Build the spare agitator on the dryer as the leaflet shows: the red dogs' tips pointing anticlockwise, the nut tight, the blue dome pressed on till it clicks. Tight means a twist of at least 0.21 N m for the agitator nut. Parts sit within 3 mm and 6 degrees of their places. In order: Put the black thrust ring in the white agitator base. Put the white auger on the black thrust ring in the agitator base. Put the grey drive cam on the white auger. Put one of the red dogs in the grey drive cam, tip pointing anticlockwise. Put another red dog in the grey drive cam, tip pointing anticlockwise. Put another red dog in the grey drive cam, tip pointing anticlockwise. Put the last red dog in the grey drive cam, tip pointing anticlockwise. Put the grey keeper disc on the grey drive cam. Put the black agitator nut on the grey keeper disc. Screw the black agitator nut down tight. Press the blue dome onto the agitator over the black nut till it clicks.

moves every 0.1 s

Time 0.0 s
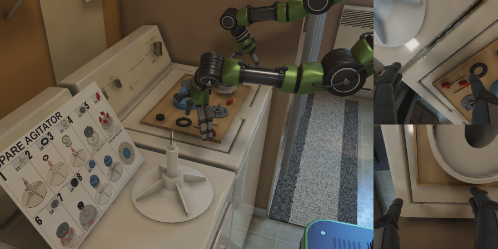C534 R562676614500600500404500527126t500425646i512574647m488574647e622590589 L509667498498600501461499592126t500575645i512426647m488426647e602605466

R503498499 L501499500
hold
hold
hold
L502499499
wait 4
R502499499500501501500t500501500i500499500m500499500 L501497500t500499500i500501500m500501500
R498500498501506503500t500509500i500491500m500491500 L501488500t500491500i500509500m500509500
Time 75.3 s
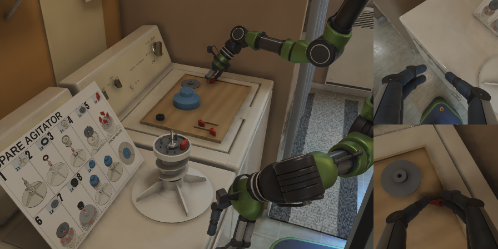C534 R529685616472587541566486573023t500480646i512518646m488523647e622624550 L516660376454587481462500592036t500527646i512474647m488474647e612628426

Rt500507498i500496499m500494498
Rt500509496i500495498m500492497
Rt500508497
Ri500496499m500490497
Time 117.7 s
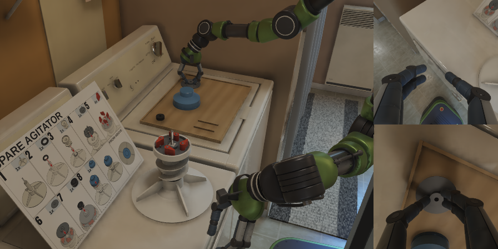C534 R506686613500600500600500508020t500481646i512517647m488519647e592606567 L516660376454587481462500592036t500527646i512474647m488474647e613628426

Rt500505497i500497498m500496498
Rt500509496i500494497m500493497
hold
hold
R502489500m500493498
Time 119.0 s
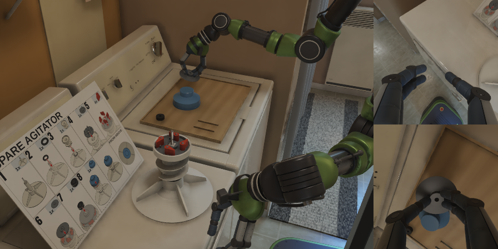C534 R505666591474596508594524523018t500482644i512517646m488518646e612621550 L516660376454587481462500592036t500527646i512474647m488474647e613628426

R498472438504488513500
R497474437503488510500
R497475436503488508500
R497476436502488507500
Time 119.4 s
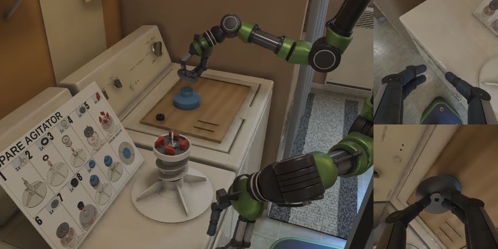C534 R503656570460591508586534538018t500482644i512517646m488518646e620625541 L516660376454587481462500592036t500527646i512474647m488474647e612628426

R497477436502487506500
R496478436501487504500
R496478436501487503500
R496479436501488502500
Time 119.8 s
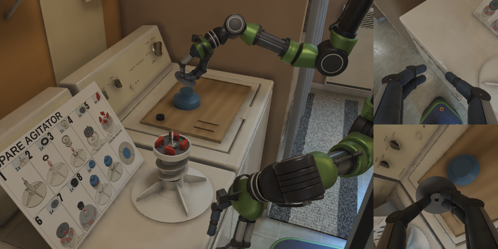C534 R501649547454589504577538551018t500482644i512517646m488518646e622626537 L516660376454587481462500592036t500527646i512474647m488474647e612628426

R496480436501488502500
R496480436500488501500
R496480436500487500500
R495480435500487499500
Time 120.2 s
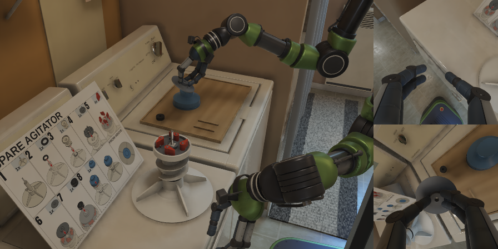C534 R499642524453588498569538562018t500482644i512517646m488518646e620625534 L516660376454587481462500592036t500527646i512474647m488474647e612628426

R495481436501488498500
R495482435501488497500
R495482435502488497500
R495482435502488496500
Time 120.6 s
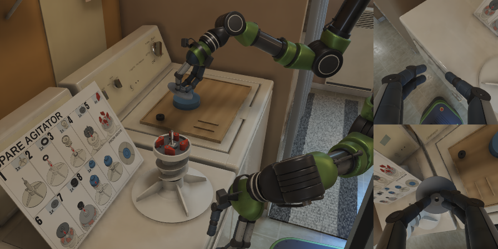C534 R496636501457590493560535572018t500482644i512517646m488518646e611623529 L516660376454587481462500592036t500527646i512474647m488474647e612628426

R495482435502488494500
R495483435503488492500
R494484434504488490500
R493486435505488487500
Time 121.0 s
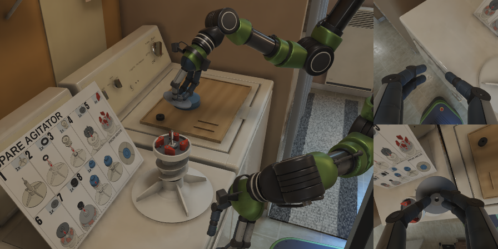C534 R494631478466594491552526581018t500482644i512517646m488518646e599616520 L516660376454587481462500592036t500527646i512474647m488474647e612628426

R493488435506488485500
R493490440507488483500
R494492445507490483500
R495495454506491484500
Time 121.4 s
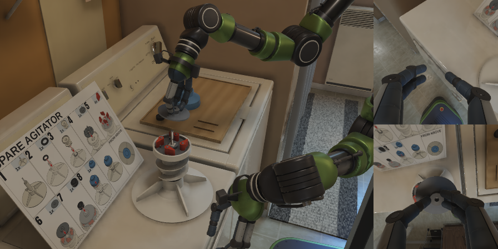C534 R491628456486599496543510590018t500482644i512517646m488518646e582602507 L516660376454587481462500592036t500527646i512474647m488474647e613628426

R497498463505493487500
R499503476503495491500
R501507487501498495500
R502507495500499498500
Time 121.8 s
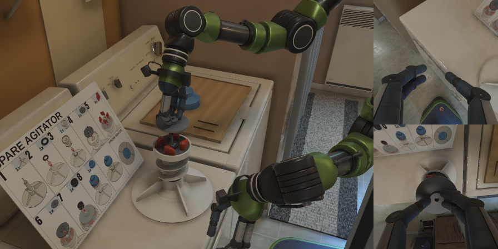C534 R490629446499600500538500593018t500482644i512517646m488518646e574589500 L516660376454587481462500592036t500527646i512474647m488474647e613628426

hold
R501500501
hold
hold
hold
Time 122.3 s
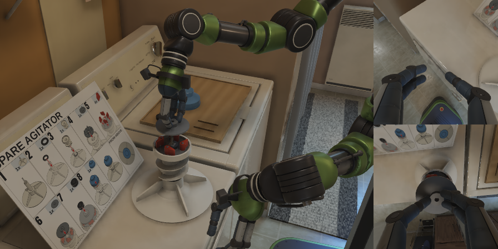C534 R490630446500600500538500593018t500482644i512517646m488518646e574589499 L516660376454587481462500592036t500527646i512474647m488474647e613628426

hold
R502499502
hold
hold
R502498501
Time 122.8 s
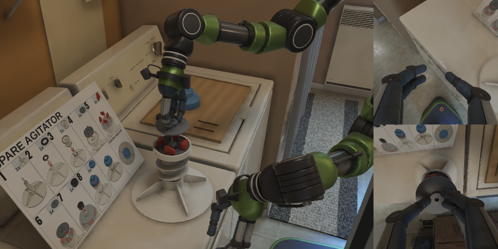C534 R490630446500600500538500593018t500482644i512517646m488518646e574589499 L516660376454587481462500592036t500527646i512474647m488474647e613628426

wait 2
R502499501
R502500501
R501503501
R501504501
R501505501
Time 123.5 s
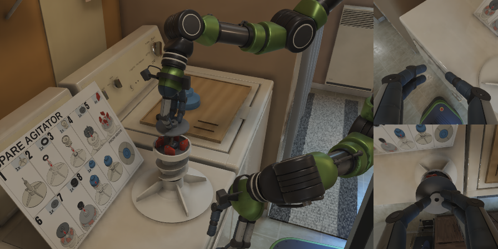C534 R490631446500600500538500593018t500482644i512517646m488518646e574589499 L516660376454587481462500592036t500527646i512474647m488474647e613628426

R501505501
R501506501
R501506501501500501500
R501506501
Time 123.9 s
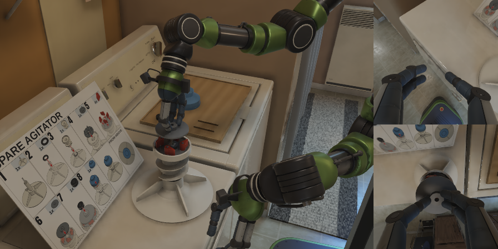C534 R490633446500600500538500593018t500482644i512517646m488518646e574589500 L516660376454587481462500592036t500527646i512474647m488474647e613628426

R502505500
R502505500m500492498
R502505501
R501505501
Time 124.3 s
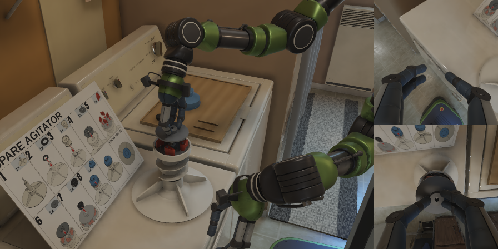C534 R490635446499600501538499593018t500482644i512517646m488518646e574590499 L516660376454587481462500592036t500527646i512474647m488474647e613628426

R501505501
R501505501
R502506501
R502506501
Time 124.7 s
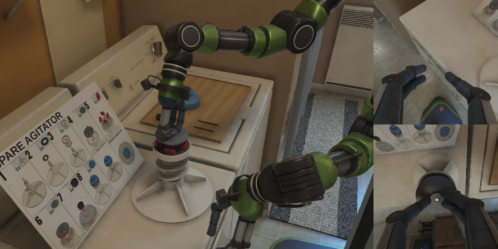C534 R489638446499600501538499593018t500482644i512517646m488518646e574590499 L516660376454587481462500592036t500527646i512474647m488474647e613628426

R502505501
R502505501
R502505501
R502506501
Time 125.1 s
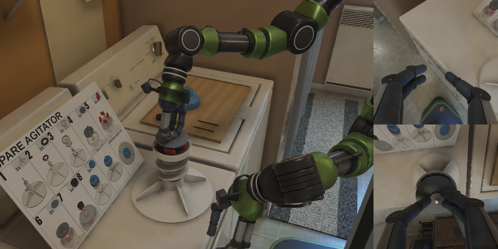C534 R490640446499600501538499593018t500482644i512517646m488518646e575590500 L516660376454587481462500592036t500527646i512474647m488474647e613628426

R501504501
R501502501
hold
hold
Rt500506498i500496499m500494498
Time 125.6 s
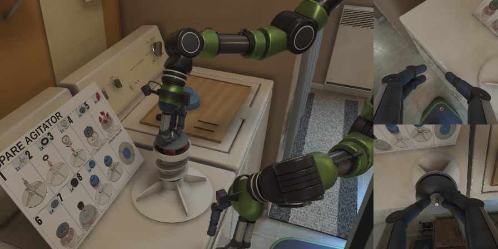C534 R490641446499600501538499593018t500482644i512517646m488518646e575590500 L516660376454587481462500592036t500527646i512474647m488474647e613628426

Rt500502500i500499500m500498500
Rt500499500i500501500m500501500
Rt500498500i500502500m500502500
Rt500497500i500503500m500504500
Rt500496500i500504500m500505500
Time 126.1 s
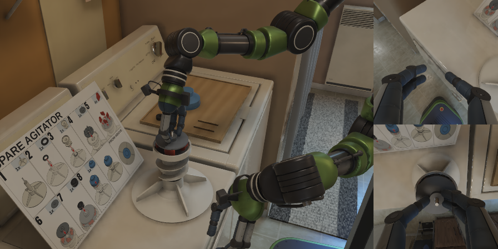C534 R489641446499600501538499593023t500480645i512519646m488520646e575590500 L516660376454587481462500592036t500527646i512474647m488474647e613628426

hold
Rm500504500
hold
hold
hold
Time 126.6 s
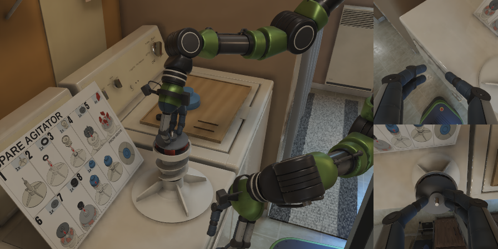C534 R489641446499600501538499593029t500477645i512522646m488524646e575590500 L516660376454587481462500592036t500527646i512474647m488474647e613628426

hold
R502489501t500495500i500504500m500504500
R501479502499500501500t500493500m500505500
R498474506497502505500t500495501i500504501m500503501
R496478512494504511500t500498501
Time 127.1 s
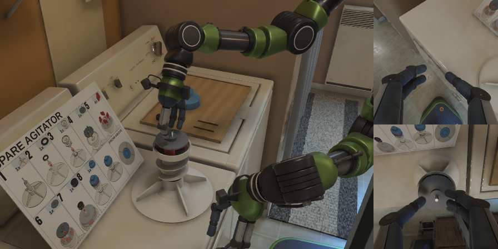C534 R489636446497600500538501592039t500471645i512526646m488528646e575591500 L516660376454587481462500592036t500527646i512474647m488474647e613628426

R494485518492506516500m500499500
R493490523490507518500i500501500
R491496528490508519500
R491502534489509519500
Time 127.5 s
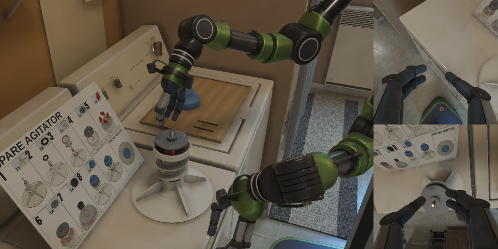C534 R486632453477597490543519588039t500471646i512527647m488527646e583603507 L516660376454587481462500592036t500527646i512474647m488474647e613628426

R492510544490510518500
R493516554491512516500
R495522560492513512500
R496525562494513509500
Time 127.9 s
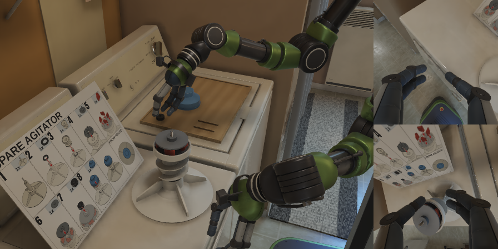C534 R482637470457589484549538579039t500471646i512527647m488527646e595614518 L516660376454587481462500592036t500527646i512474647m488474647e613628426

R496528563496513506500
R496529562497513503500
R497530562498513500500
R497530561499512498500
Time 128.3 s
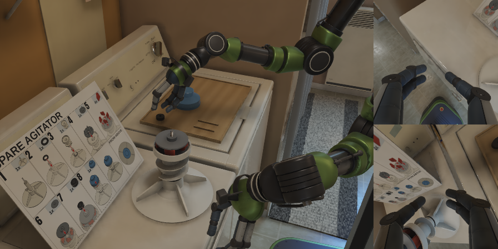C534 R480647491451586487559543568039t500471646i512527647m488527646e602619526 L516660376454587481462500592036t500527646i512474647m488474647e612628426

R497530561500512497500
R497530561501513494500
R496530561502513491500
R496530560503513488500
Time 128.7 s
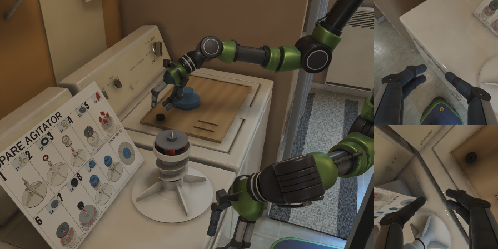C534 R479658513456589495571539559039t500471646i512527647m488527646e603619531 L516660376454587481462500592036t500527646i512474647m488474647e612628426

R495529556504513485500
R495527551505513483500
R495523544506511482500
R495520538506510481500
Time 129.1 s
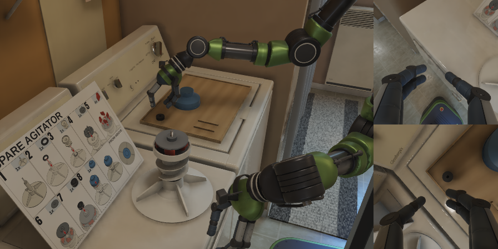C534 R477668531474596505585521549039t500471646i512527647m488527646e594615534 L516660376454587481462500592036t500527646i512474647m488474647e612628426

R496517531506508483500
R497515525505507485500
R499515516504504490500
R500515508
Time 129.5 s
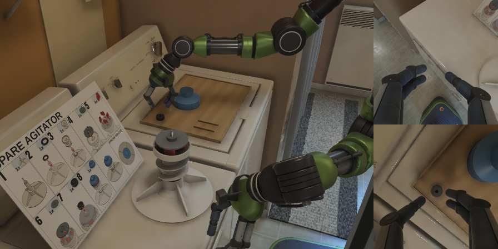C534 R476674541493599512591502542039t500471646i512527647m488527646e582606536 L516660376454587481462500592036t500527646i512474647m488474647e613628426

R502511503
hold
hold
hold
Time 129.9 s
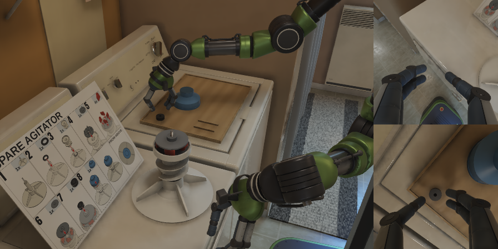C534 R476677541494599513591500542039t500471646i512527647m488527646e581605537 L516660376454587481462500592036t500527646i512474647m488474647e613628426

hold
R499506499
R498512498
R499518498
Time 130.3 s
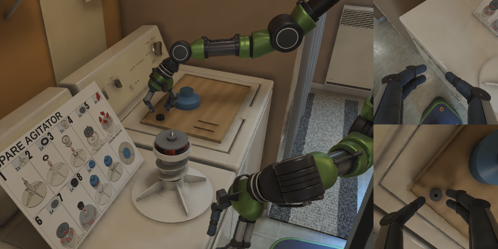C534 R476679541494599513591500542039t500471646i512527647m488527646e579604536 L516660376454587481462500592036t500527646i512474647m488474647e613628426

R501520499
R501517500
R502514501
hold
